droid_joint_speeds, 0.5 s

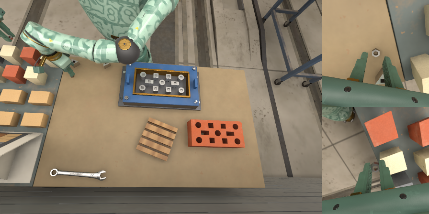R joints 93 81 -79 125 -127 117 90, 379 -379 120, 0 0 -100, 100 9 0, 16. L joints 88 -9 -87 78 114 -111 -75, 424 -132 45, 1 0 -100, -30 -95 0, 31. Torso joints 279. Base. Camera 692 318 691, -33 1 -94, -26 96 10

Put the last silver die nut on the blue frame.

[0.00, 0.00, 0.00, 0.00, 0.00, 0.00, 0.00, 1.00, -0.06, -0.02, -0.09, -0.06, -0.09, 0.13, 0.34, 0.72, 0.000, 0.000, 0.000, 0.000]
